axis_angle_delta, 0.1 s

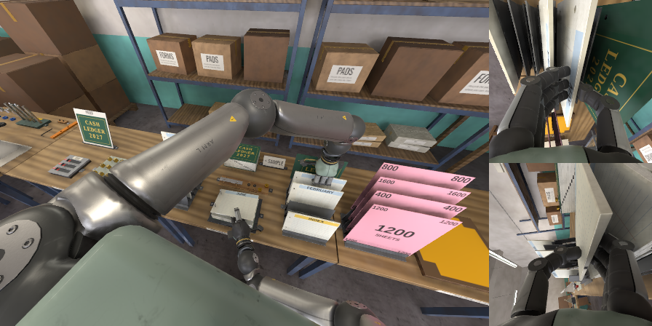R 427 211 96, 78 60 -17, -13 -11 -99, 5, tips 0 7 130, 23 29 149, 0 30 148, -23 30 147. L 639 -91 249, 17 -7 -98, 97 21 15, 2, tips 0 11 144, 23 -8 145, 0 -8 146, -23 -9 146. Base. Camera 127 31 819, 60 27 -75, 41 -91 0

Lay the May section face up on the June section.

right position: -0.3 -0.1 -0.3; rotation: 0.75 -0.66 -0.03 0.3; gripper: 0.9; thumb: 0.0 -0.1 0.0; index: 0.0 0.3 0.0; middle: 0.0 0.3 0.0; ring: 0.0 0.3 -0.1
left position: -0.6 0.4 3.5; rotation: 0.52 -0.86 -0.01 0.5; gripper: 0.0; thumb: 0.0 -2.4 -1.4; index: 0.0 1.1 -0.5; middle: 0.0 1.2 -0.6; ring: 0.0 1.1 -0.5
base: 0.0 0.0 0.0
